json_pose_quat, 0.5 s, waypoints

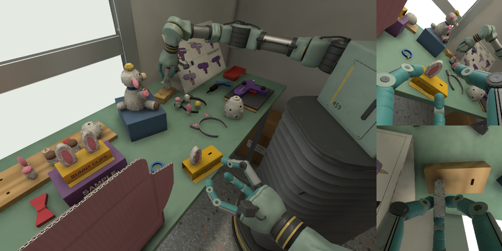R 678 -404 91, 21 -16 -96, 85 52 10, 13, tips 0 -14 146, 14 8 146, -12 7 146. L 484 172 132, 59 -80 -14, -17 -29 94, 56, tips 0 36 146, 31 -18 147, -31 -18 146. Base. Camera 574 430 516, -1 -75 -66, -100 0 2
{"right": {"position": [0.678, -0.404, 0.091], "rotation": [0.132, 0.488, 0.862, -0.019], "gripper": 0.013, "thumb": [0.000, -0.014, 0.146], "index": [0.014, 0.008, 0.146], "middle": [-0.012, 0.007, 0.146]}, "left": {"position": [0.484, 0.172, 0.132], "rotation": [0.584, 0.745, 0.123, 0.298], "gripper": 0.056, "thumb": [0.000, 0.036, 0.146], "index": [0.031, -0.018, 0.147], "middle": [-0.031, -0.018, 0.146]}, "base": [0.000, 0.000, 0.000]}

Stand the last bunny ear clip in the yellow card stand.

{"right": {"position": [0.666, -0.373, 0.171], "rotation": [0.125, 0.431, 0.893, -0.027], "gripper": 0.000, "thumb": [0.000, -0.011, 0.145], "index": [0.009, 0.004, 0.144], "middle": [-0.008, 0.005, 0.144]}, "base": [0.000, 0.000, -0.001]}
